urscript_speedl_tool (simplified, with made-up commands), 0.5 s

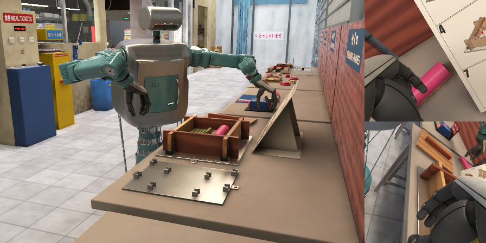R -177 309 1365, 0 100 0, 73 0 68, 24, tips 15 27 124, 21 66 125, 4 66 125. L 422 359 1727, -2 100 -7, -100 -2 6, 40, tips 15 -9 125, 15 -83 125, 6 -44 74. Base. Camera 456, 0 25 97, 100 0 0

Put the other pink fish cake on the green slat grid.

right: speedl(in_tool([0.000, 0.000, 0.000, 0.00, 0.00, 0.00]), a=5)
right: rq_move(192)
right: set_thumb([0.000, 0.000, 0.000])
right: set_index([0.000, 0.000, 0.000])
right: set_middle([0.000, 0.000, 0.000])
left: speedl(in_tool([-0.048, -0.192, 0.059, 0.03, -0.12, -0.15]), a=5)
left: rq_move(151)
left: set_thumb([0.000, 0.000, 0.000])
left: set_index([0.000, 0.000, 0.000])
left: set_middle([0.000, 0.000, 0.000])
set_base([0.000, 0.000, 0.000])
